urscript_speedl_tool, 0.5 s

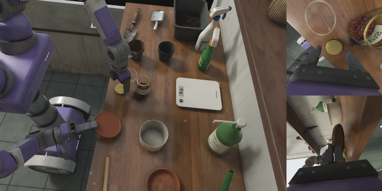R -159 799 332, 95 1 32, -1 100 0, 9. L -62 808 550, 0 100 0, 61 0 -79, 81. Camera 862, 5 85 52, 100 -5 0

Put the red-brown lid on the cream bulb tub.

speedl(in_tool([-0.010, 0.082, -0.022, 0.02, -0.03, -0.01]), a=5) # right
rq_move(255) # right
speedl(in_tool([0.000, 0.000, 0.000, 0.00, 0.00, 0.00]), a=5) # left
rq_move(35) # left
